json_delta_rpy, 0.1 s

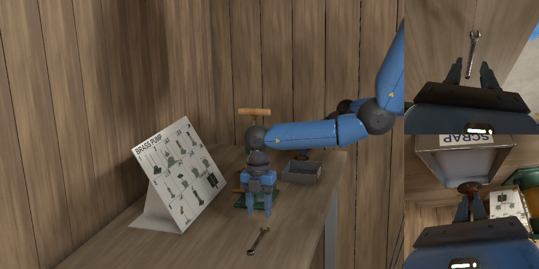R 492 -254 888, 70 13 -70, -17 99 1, 13. L 519 275 868, 1 -1 -100, -100 3 -1, 42. Base. Camera 141 1584 1497, 37 -89 -27, -93 -37 -6

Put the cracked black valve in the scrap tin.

{"right": {"position": {"x": 0.2, "y": 0.8, "z": -4.8}, "grip": 0.00}}
